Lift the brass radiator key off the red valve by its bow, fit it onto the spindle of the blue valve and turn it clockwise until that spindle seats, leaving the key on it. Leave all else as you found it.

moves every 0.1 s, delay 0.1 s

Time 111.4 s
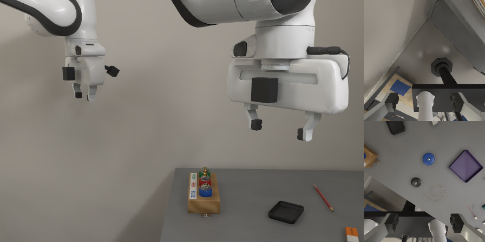C511 R543530376500600500562500421080e468462283 L434528481500600500562500421080e342457406

hold
L506501498500499500500
L514503496501496499500
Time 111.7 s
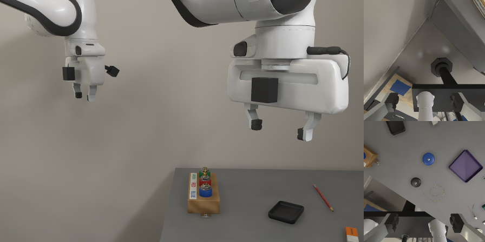C511 R543530376500600500562500421080e468462283 L434528481500600500562500421080e342457406

L528507493502493498500
L540510490502489498500
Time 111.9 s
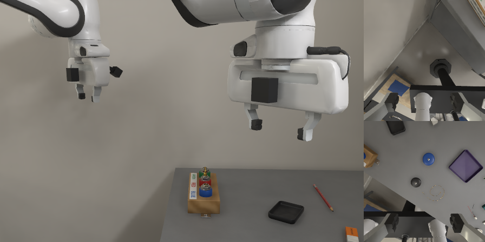C511 R543530376500600500562500421080e468462283 L438529480501600501565500424080e343457407

L547514487502488498500
L548515487503487497500
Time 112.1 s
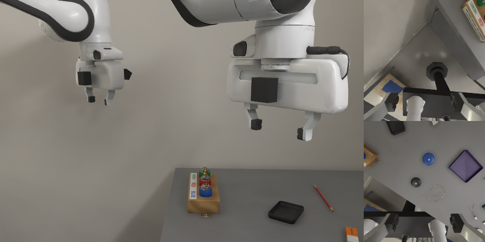C511 R543530377500600500562500421080e468462283 L448532477502600503572500430080e348458409

L548517487504487496500
L548519487504488497500
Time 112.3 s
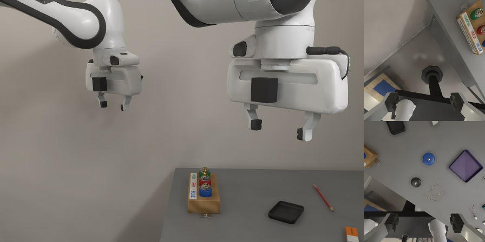C511 R543530377500600500562500421080e468462283 L459535474504600505579500438080e354459412

L547520487503488497500
L546520487503487497460
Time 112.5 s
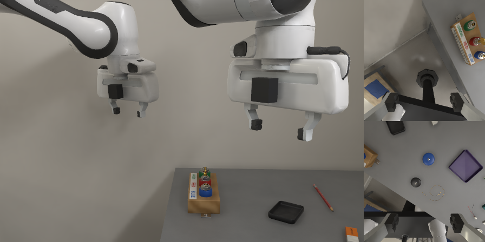C511 R543530376500600500562500421080e468462283 L469539472505600508584501446080e360460415

L545521488504487498460
L546523487504488498460
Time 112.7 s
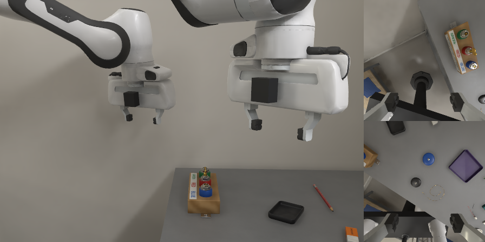C511 R543530376500600500562500421080e468462283 L479544469505599511590500456079e367463418

L546524488504488498460
L545525489505488498474
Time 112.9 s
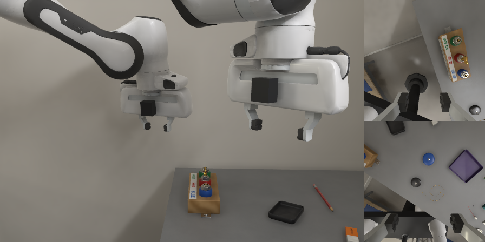C511 R543530376500600500562500421080e468462283 L489549466505599514593501464041e375467420

L544526489505488498500
L543528489504488498500
